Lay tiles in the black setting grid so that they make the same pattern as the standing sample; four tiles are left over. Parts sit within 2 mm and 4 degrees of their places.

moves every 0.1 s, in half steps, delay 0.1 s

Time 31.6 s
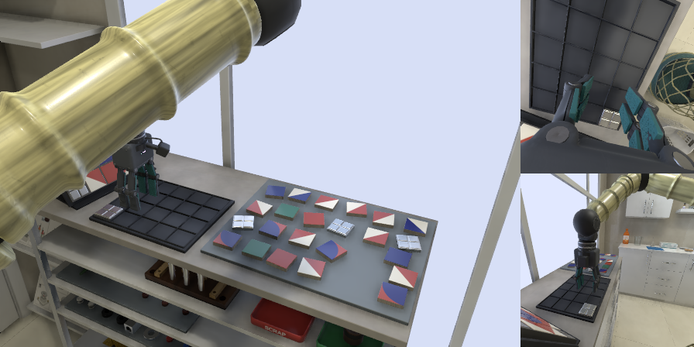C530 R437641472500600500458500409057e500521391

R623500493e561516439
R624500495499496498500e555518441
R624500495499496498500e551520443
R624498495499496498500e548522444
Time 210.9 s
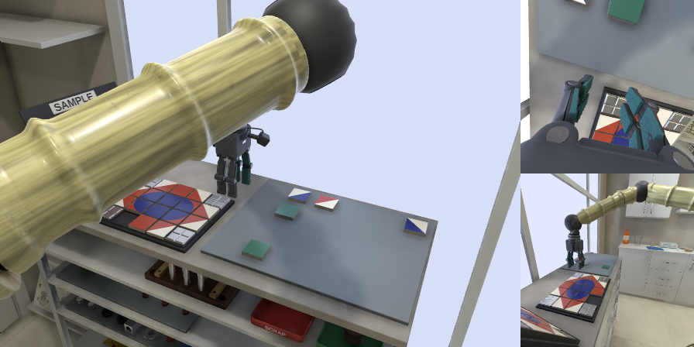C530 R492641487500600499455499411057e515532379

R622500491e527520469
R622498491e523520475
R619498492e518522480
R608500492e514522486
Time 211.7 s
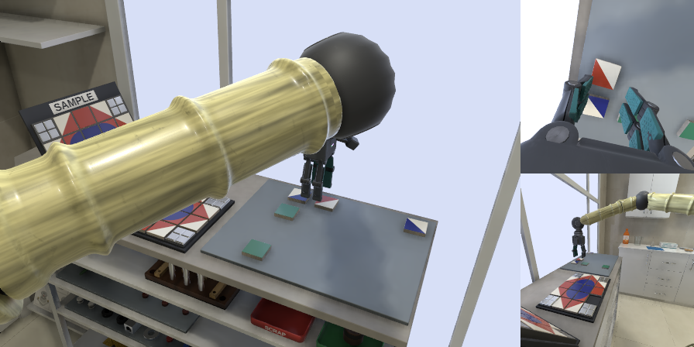C530 R538642483500600499454500411057e522541372

R516510498
hold
hold
hold
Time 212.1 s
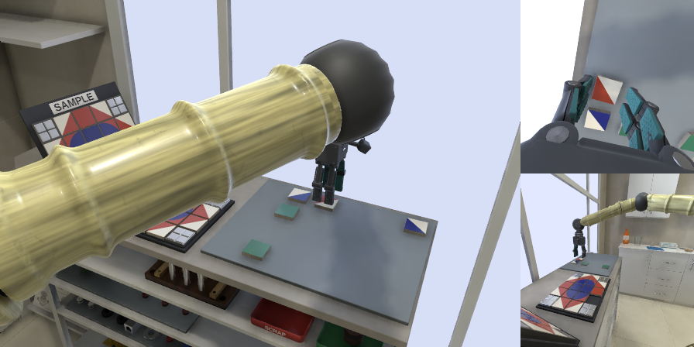C530 R542644483501600499454500411057e522542372

hold
R500498500500502500500
R498498501
hold
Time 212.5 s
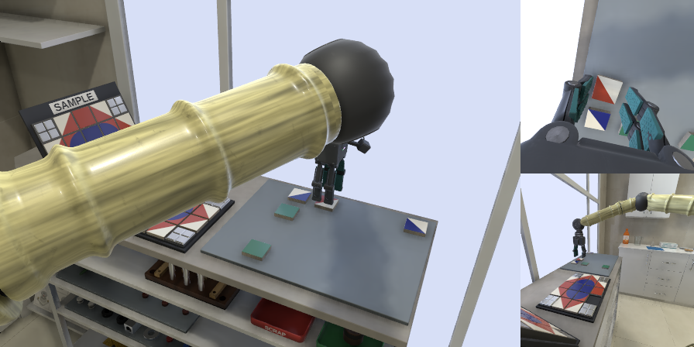C530 R542644483501600499453500412057e522542372

hold
hold
R498510501
R500522500
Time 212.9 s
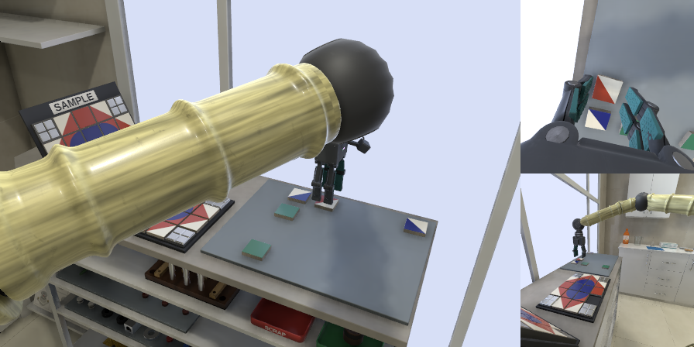C530 R542644483501600500453500412057e521542373

R500526500
R498520501
R498510501
hold
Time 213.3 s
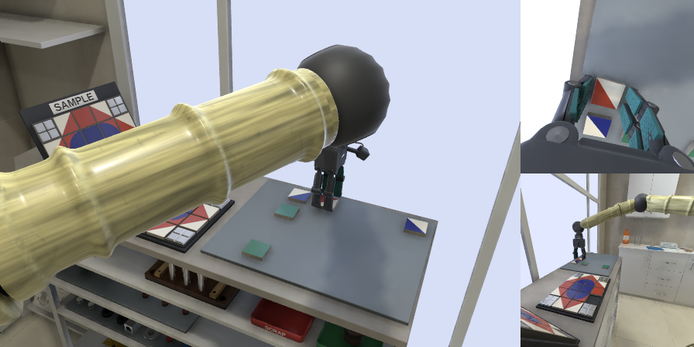C530 R542649483501600499453500411057e521545374

hold
R497496499500498500485
R499498498
hold
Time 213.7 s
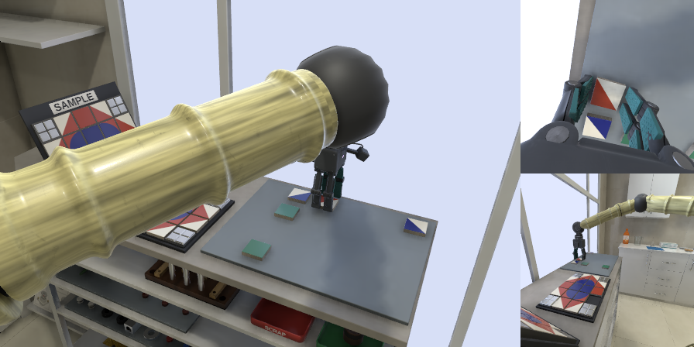C530 R542649483501600499454500411048e521544374

R498500501
R498500501
R498500501500500500493
R498500501500500500504
hold
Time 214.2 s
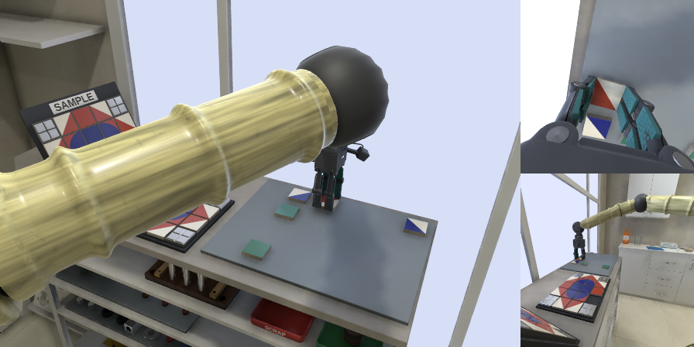C530 R542649483501600499454500411048e521545374

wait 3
R497488499
R491474499500504500500
R464466494500514500500e504478488
R430466490500526500500e505470483
R402476487500536500500e500462487
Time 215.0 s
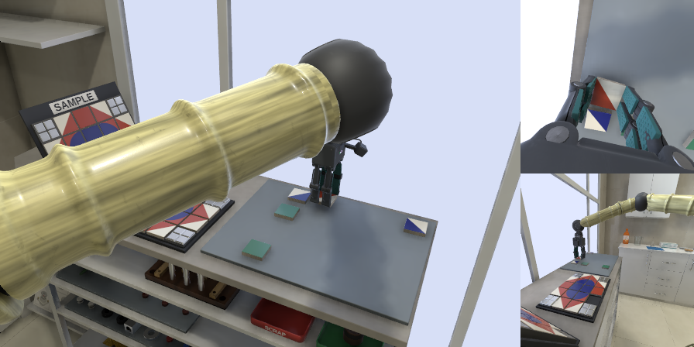C530 R537644483501600500448500415048e522540371

R381488484498542501500e494464496
R374496483498544501500e490466502
R374498483499546503500e485464510
R374500483499546503500e480464516
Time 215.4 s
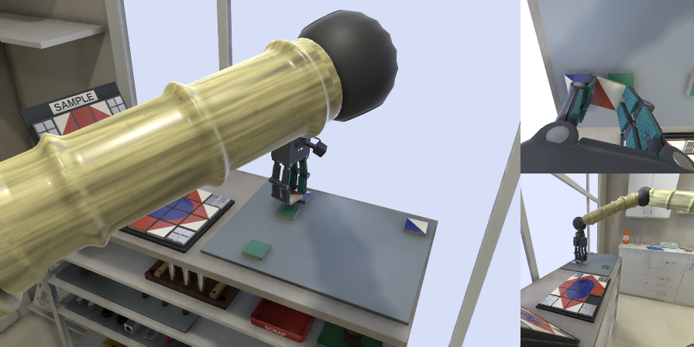C530 R512642479501600500423501436048e520531371

R373498485499546503500e476466522
R373500485500546500500e471466526
R372498483500546500500e466464530
R374500483499546503500e460464536
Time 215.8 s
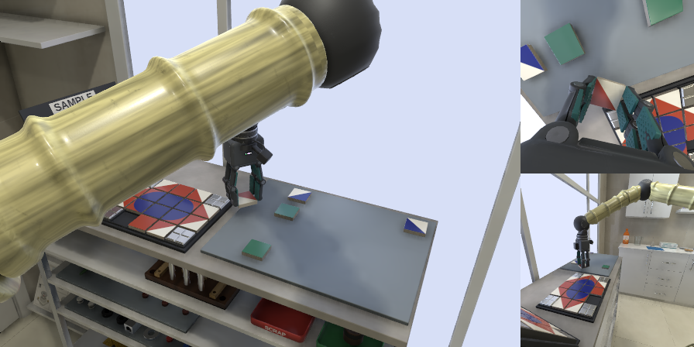C530 R484642476501600500406501466048e513523377

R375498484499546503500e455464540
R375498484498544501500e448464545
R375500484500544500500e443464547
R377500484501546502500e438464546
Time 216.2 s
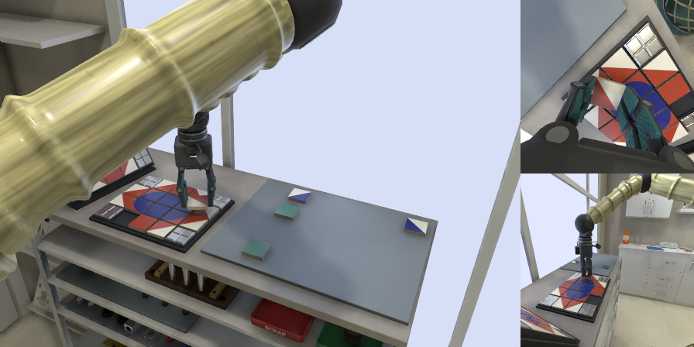C530 R457642472501600499400501500048e502515386

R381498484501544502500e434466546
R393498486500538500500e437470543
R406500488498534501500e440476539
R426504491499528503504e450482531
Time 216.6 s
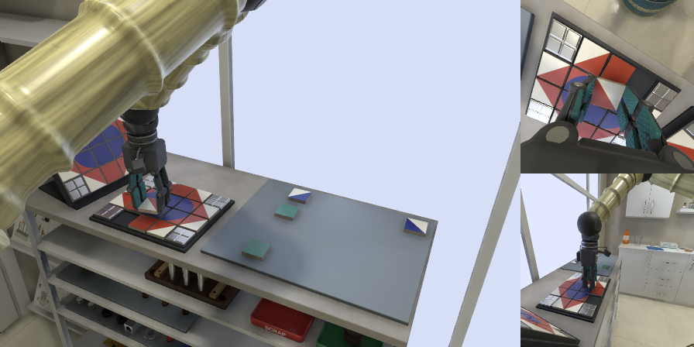C530 R432642469501600500405501531042e487507396

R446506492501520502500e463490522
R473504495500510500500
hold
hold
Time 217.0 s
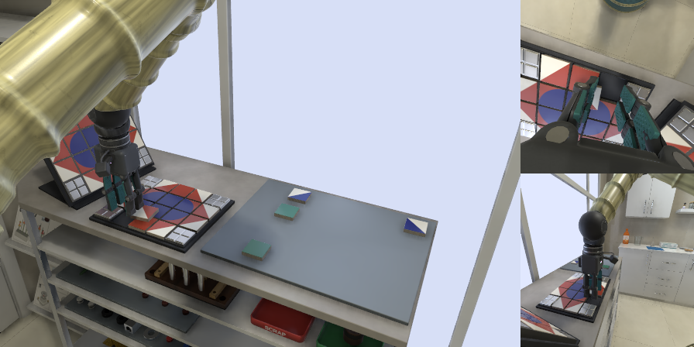C530 R422643468501600500410501543041e482506399

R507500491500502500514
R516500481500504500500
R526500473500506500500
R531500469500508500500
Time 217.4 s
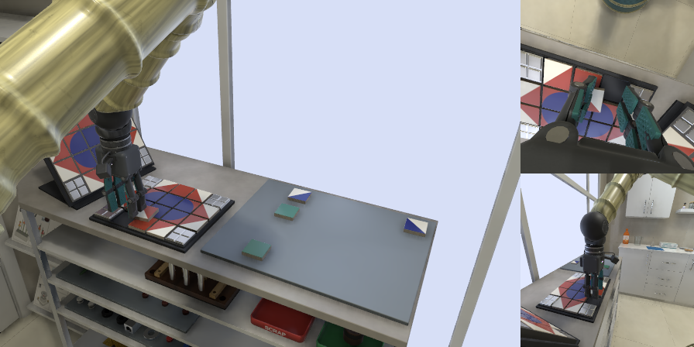C530 R425643465501600500411501545055e484504396

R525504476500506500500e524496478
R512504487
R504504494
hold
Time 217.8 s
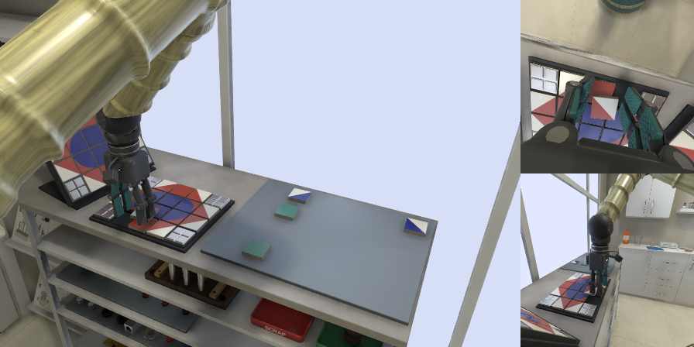C530 R430644461501600500412501548055e487504394

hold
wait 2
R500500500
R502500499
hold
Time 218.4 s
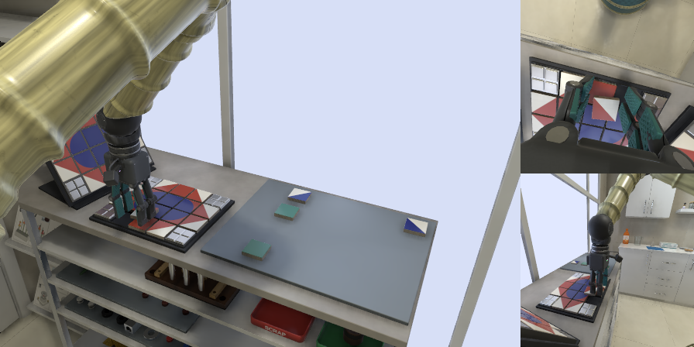C530 R430644461501600500412501548055e487504394

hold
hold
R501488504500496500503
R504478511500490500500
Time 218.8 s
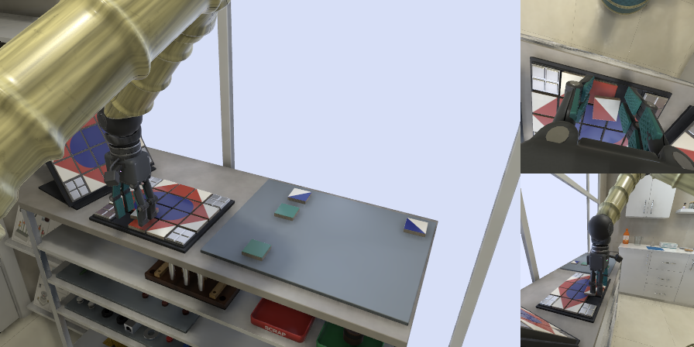C530 R430644461501600500412501547055e487504393

R510480528500482500500
R515492539500478500500
R512500534500484500500
R507504519500492500500e506514504
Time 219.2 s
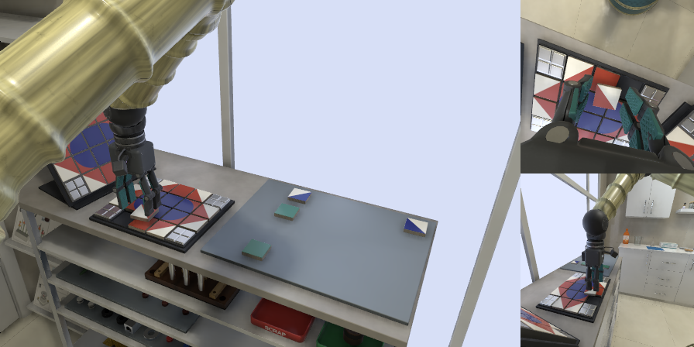C530 R433641467501600500407501536058e489506393

Re503510503
R498500501
R498500501
hold
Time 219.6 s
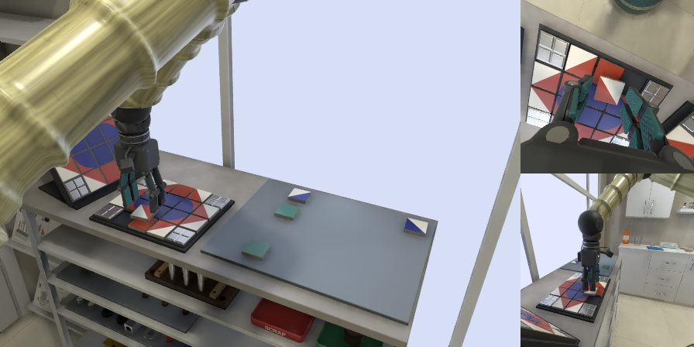C530 R433641469501600500406501534058e489507394

hold
R498506501500498500500
R496512501503498501500
R494516502
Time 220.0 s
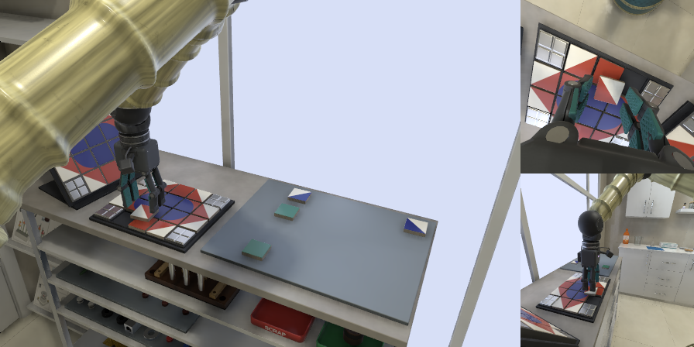C530 R433642469501600500406501533058e489508394

R496516501
R498516501
R500514500
R500510500
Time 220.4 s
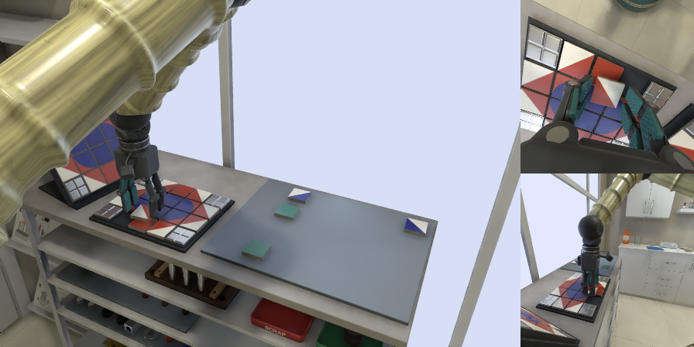C530 R432646469500600501406500533058e488509396

hold
hold
R500500500500500500485
hold
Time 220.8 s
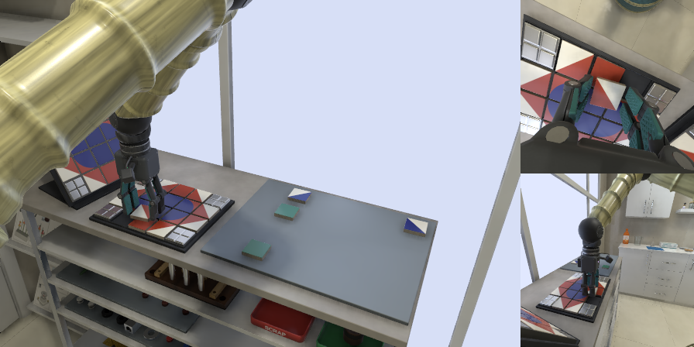C530 R433647469500600501406500533058e488510396

hold
hold
hold
R499498498500500500493
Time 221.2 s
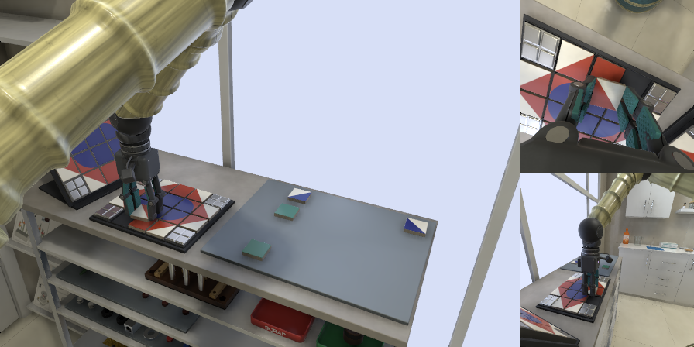C530 R433647469500600501406500533048e488510396

R499498498500500500504
hold
R498500501
hold
hold
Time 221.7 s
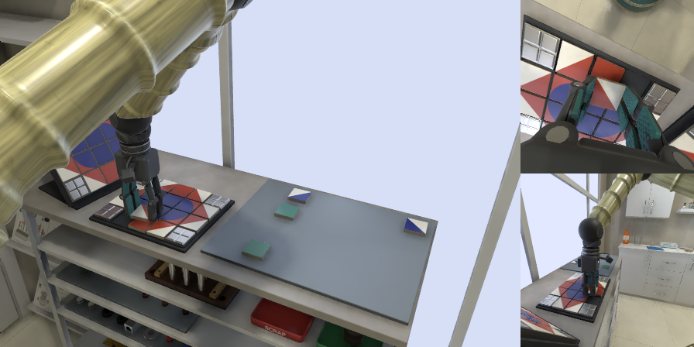C530 R432647469500600501406500533048e488510396

hold
R497490499500502500500e505500496
R493482498500506500500
R475478496500510500500
R457482494497512499500
